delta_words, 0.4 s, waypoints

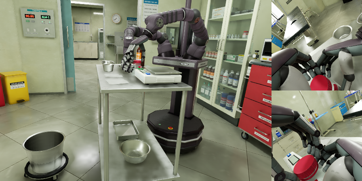R 9 161 1078, 60 42 -68, -73 -5 -68, 52, tips 14 7 140, 21 75 141, 4 75 140, -12 72 136, -27 71 121. L 10 120 1080, 1 100 -1, 96 -1 27, 51, tips 15 -9 139, 21 -74 141, 4 -75 140, -12 -75 136, -27 -78 121. Camera 1074, 1 28 96, 100 -4 0

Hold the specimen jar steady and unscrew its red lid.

R right 0 tipaway 0 close 15t500528495i499484496m500491498r501495499l500500500 L near 2 cw 4 close 3t500502500i500508500m500503500r500508500l500507500
